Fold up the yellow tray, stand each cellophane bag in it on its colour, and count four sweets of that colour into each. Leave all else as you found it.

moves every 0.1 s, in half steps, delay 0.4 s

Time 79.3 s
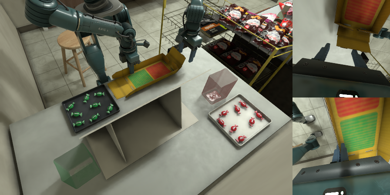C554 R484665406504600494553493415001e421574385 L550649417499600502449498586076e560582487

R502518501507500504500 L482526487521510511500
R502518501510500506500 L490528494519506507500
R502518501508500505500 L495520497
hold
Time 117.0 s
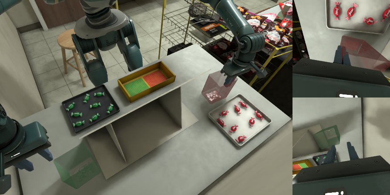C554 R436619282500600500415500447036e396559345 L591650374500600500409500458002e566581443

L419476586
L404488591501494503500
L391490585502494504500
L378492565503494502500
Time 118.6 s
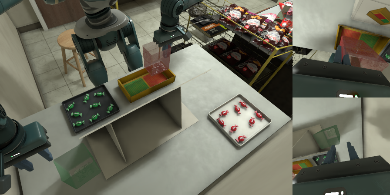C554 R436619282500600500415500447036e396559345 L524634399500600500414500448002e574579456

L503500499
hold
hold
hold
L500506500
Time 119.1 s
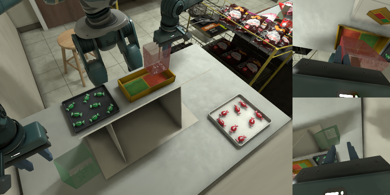C554 R436619282500600500415500447036e396559345 L524634399500600500414500448002e574579456

L500532500
L500560500
L499576502
L500574500
L499552502
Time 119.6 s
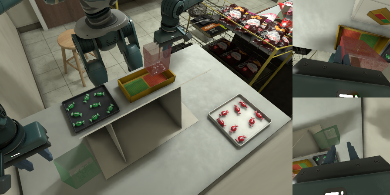C554 R436619282500600500415500447036e396559345 L524636399500600500414500448002e574581456

L500526500499500502526
L500510500
hold
hold
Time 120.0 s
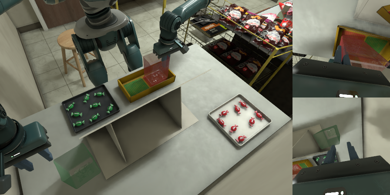C554 R436619282500600500415500447036e396559345 L524650399500600500414500448002e572587457

hold
hold
hold
hold
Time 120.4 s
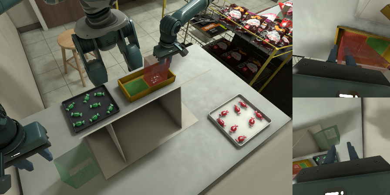C554 R436619282500600500415500447036e396559345 L524651399499600500414500448028e572588457

R518524497500492500500 L500462500
R534542495500484500500 L500420500
R528536497 L501382498
R510512499500496500500 L500366500
L499374502
R500500500 L499400502501500498500e501446487
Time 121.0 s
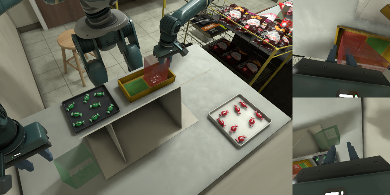C554 R438622282500600500417500444036e399561345 L524646399499600500414499448028e573585457

L500444500e499466490
Le501488498
hold
L500502500
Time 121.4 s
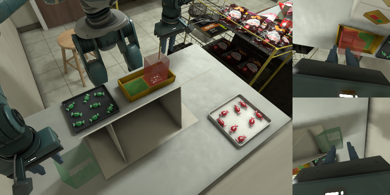C554 R440624281500600500419500441036e400562344 L524621400500600500414499448028e574573455

R500500500
hold
R500512500
R500536500500498500500
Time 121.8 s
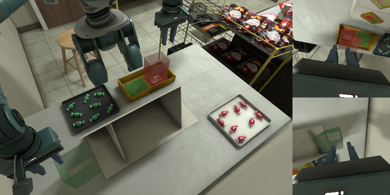C554 R440625281500600500419500441036e400562344 L524616399500600500414500448028e574571455

R501562498
R501580498500496500500e514532500
R501588498500496500500e522536500
R501586498500496500500
R501566498500498500496
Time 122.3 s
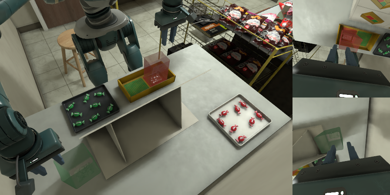C554 R440629281500600500420500440036e401565344 L524616400500600500414500448028e574571455

R500538500
R500516500498500499496
R500506500500500500496
hold
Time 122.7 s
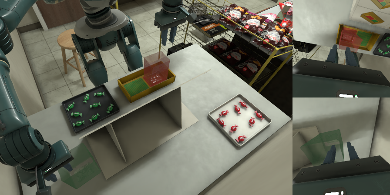C554 R441647281500600500421500439036e406573344 L524616399500600500414500448028e574571455

R500502500500500500496
hold
R500500500500500500496
hold
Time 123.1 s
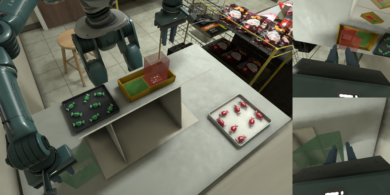C554 R441651281500600500421500439028e407574344 L524616399500600500414500448028e574571455

R500500500500500500496
hold
R500500500500500500496
hold
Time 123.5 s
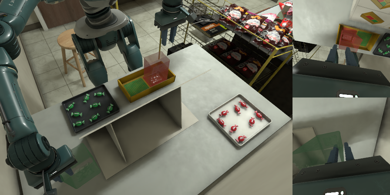C554 R441651281500600500421500439020e407574345 L524616399500600500414500448028e574571455

R500500500500500500497
hold
R500500500500500500497
hold
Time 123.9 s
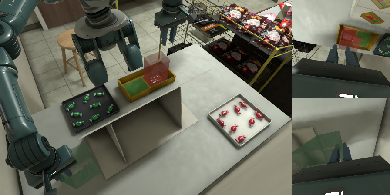C554 R441651281500600500421500439012e407574344 L524616399500600500414500448028e574571455

R500500500500500500497
hold
hold
R500480500500500500505
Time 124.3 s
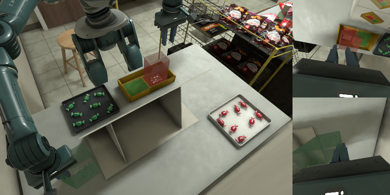C554 R441651281500600500421500439002e407574345 L524616399500600500414500448028e574571455

R500450500
R493414503
R481388512e447438502
R469374518500502500500e434432510
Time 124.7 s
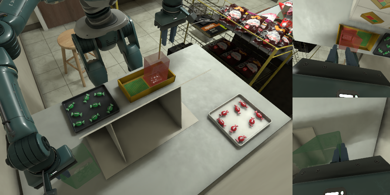C554 R441651281500600500421500438002e406574344 L524616399500600500414500448028e574571455

R461374525e434438515
R458378533502502501500e435450520
R459380538502504501500e436456526
R476394560e438464527
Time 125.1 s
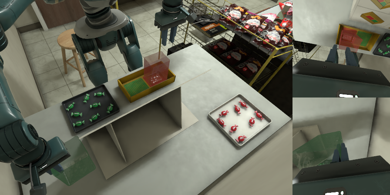C554 R438631282500600500421500439002e396562345 L524616399500600500414500448028e574571455

R499416587
R524446608502502501500
R543476619503504499500
R554496624503504499500
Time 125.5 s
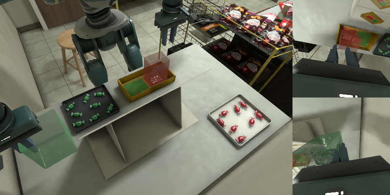C554 R430606289500600499420500440002e382553350 L524616399500600500414500448028e574571454

R557500624e489496507
R558502625503502499500e498488503
R558502625
R560502626503502499500
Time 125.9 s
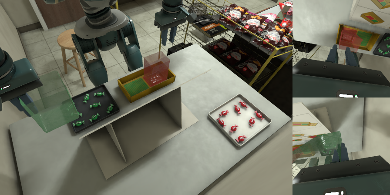C554 R435596312500600499419499442002e374552354 L524616399500600500414500448028e574571455

R560502626501504498500
R560502626
R560502626503502499500e561466482
R563514621503502499500
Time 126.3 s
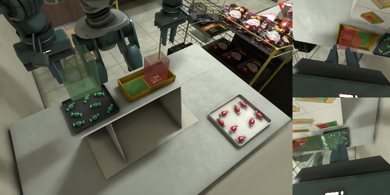C554 R447596338500600499418499443002e375549354 L524616399500600500414500448028e574571454

R567530611503504499500
R571560586
R572590551503504499500
R568612517e590538481
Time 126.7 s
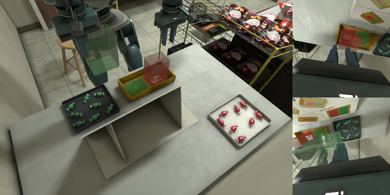C554 R459597363500600499417499445002e387543351 L524616399500600500414500448028e574571454

R563620497e578550486
R554610489501502498500e561550489
R544592487
R529560492
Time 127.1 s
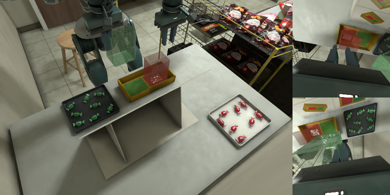C554 R472611378499600499415499447002e408546346 L524616400500600500414500448028e574571454

R514528497
hold
hold
hold
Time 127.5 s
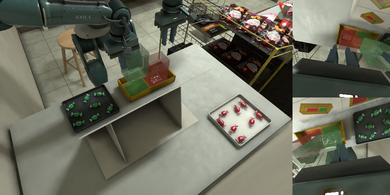C554 R482631375499600500415499448002e418555345 L524616399500600500414500448028e574571454

hold
hold
R502500501
hold
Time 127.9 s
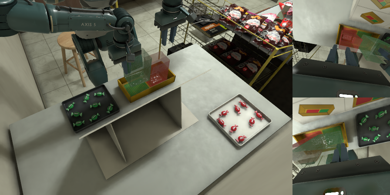C554 R483633375500600500415500448002e419555345 L524616399500600500414500448028e574571454

R502500501
hold
hold
R499532502
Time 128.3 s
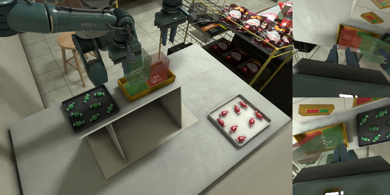C554 R483633375500600500415500448002e419555345 L524616399500600500414500448028e574571455

R499562502
R497578501
R498574499
R498554499e507524500
R500528500498500499526
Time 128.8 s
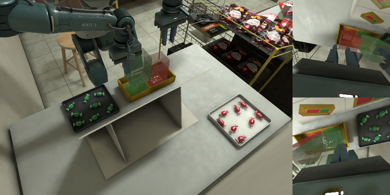C554 R483637376499600500415500448002e420559344 L524616400500600500414500448028e574571455

R500508500
hold
R500500500
hold
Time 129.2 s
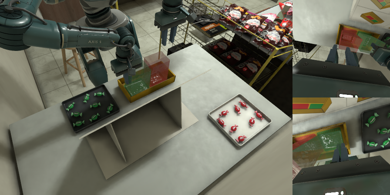C554 R483650375500600500415500448002e422565345 L524616399500600500414500448028e574571454

hold
hold
hold
R500474500
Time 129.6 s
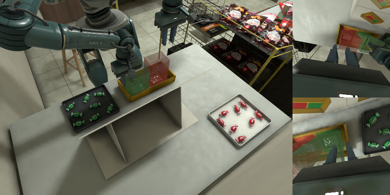C554 R483651376500600499415500448028e422565345 L524616399500600500414500448028e574571454

R500444500
R500414500
R500400500e478446500
R500408500e482446503
R500430500502500501500
R500462500
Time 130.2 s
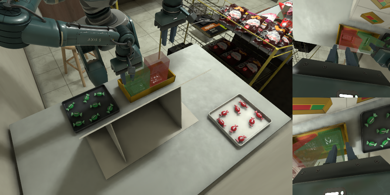C554 R483643376500600499415500448028e420560344 L524616399500600500414500448028e574571455

R500486500
hold
hold
B500502497
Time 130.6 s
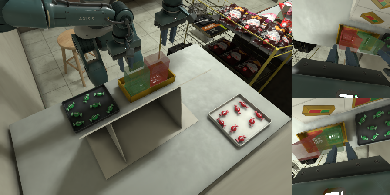C554 R483626376500600500415500448028e417552345 L524616400500600500414500448028e574571455

B500506486
B501511471
B502517456
B503522444
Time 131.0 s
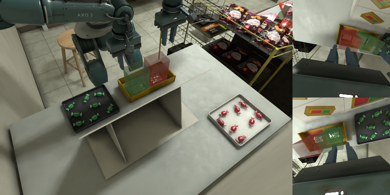C554 R483625376500600500415500448028e417552345 L524616399500600500414500449028e575571454

B504526435
B504529428
B504530425
B504529425
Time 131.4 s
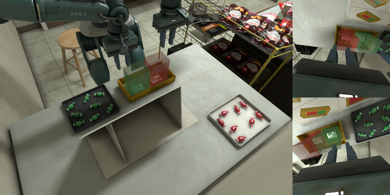C554 R478625375500600500409500458028e409552353 L522616394500600500409500459028e578571443

B505528429
B504525437
B503521448
B502515461
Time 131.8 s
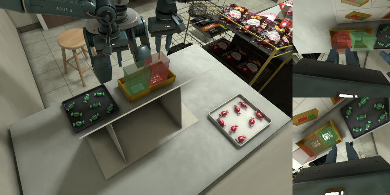C554 R470625377500600500402500478028e398552369 L517616386500600500402500479028e582571422

B501509476
B500503490
hold
hold
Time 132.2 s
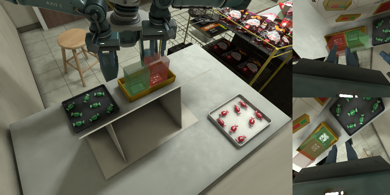C554 R464625379500600500400500494028e392552383 L512616380500600500400500495028e582571405

hold
hold
R500518481500502500508 L527500487500510500508
R500540460500504500500 L559500471500522500500
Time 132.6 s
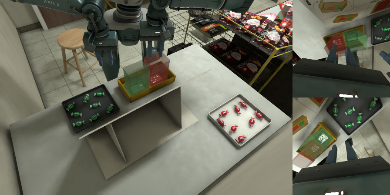C554 R463625379500600500400500496028e391552384 L511616380500600500400500496028e581571404

R500564436500506500500 L590500455500532500500
R503576421500508500500 L608500445500538500500
R501582413500510500500 L619500440500542500500
R501582416498508499500e533544485 L620500441500544500500
R500570429498506499500 L620502441500544500500
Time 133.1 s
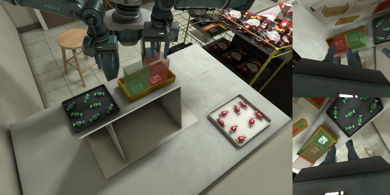C554 R463631373500600500400500498036e392556383 L519616376500600500400500507036e588571409

R501550446497506501500 L617506442500544500500
R500528469 L614526444500548500500
L606548449500550500500
L593576455500548500500
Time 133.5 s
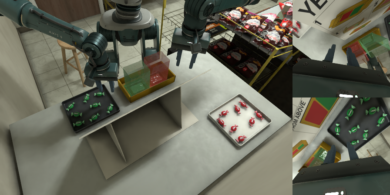C554 R463648356500600501400500504036e399566380 L543616364500600500407500536036e596570418

L575598460498548499500
L562612466498546499500
L555614469497544501500
L547598475498536499500
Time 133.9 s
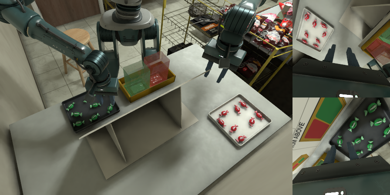C554 R463653351500600500400500506036e401568380 L567623352500600501424500564036e598572420

L533576481498528499500
L516542489500518500500
hold
hold
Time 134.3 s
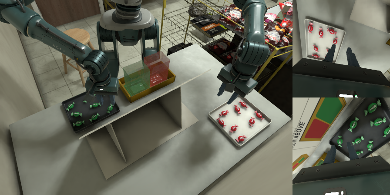C554 R464653351500600500400500506036e401568380 L580646346500600500447500585036e595580418

hold
L498500499
hold
R498500499
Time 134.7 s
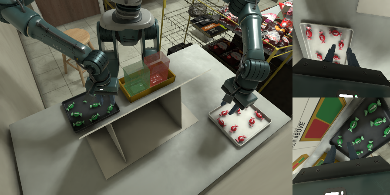C554 R464653351500600500400500506036e401568380 L584653344500600501457499590036e593582417

hold
hold
hold
L503520502500498500496
L505540503500494500500
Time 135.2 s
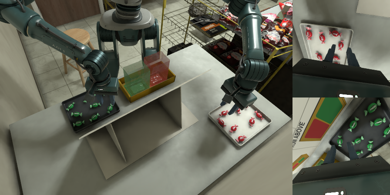C554 R463653351500600500400500506036e401568380 L583653344500600500456500590036e593582416

R501500498 L507552504500494500495
L508548503498494499500
L505532503498496499496
L502516501
L500504500500500500496
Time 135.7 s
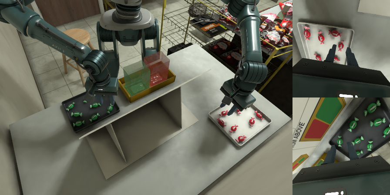C554 R463653351500600500400500506036e401568380 L584658344500600501454500589027e592585416

hold
L500500500500500500496
hold
L500496500500500500496
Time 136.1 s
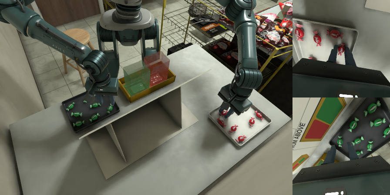C554 R463653351500600500400500506036e401568380 L585664345500600500452500588021e591587416

L499470502
L497440508500504500500
L492412531500516500500
L484402559502528501500
L478400579502538501500e558448570
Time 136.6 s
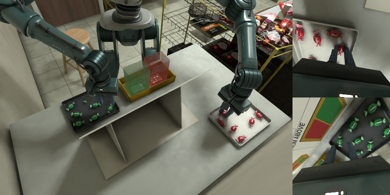C554 R463653351500600500400500506036e401568380 L585662345500600500452500588020e592586417

L470408588502542501500
L455418590502546501500
L438428586502550501500
L414448576502550501500
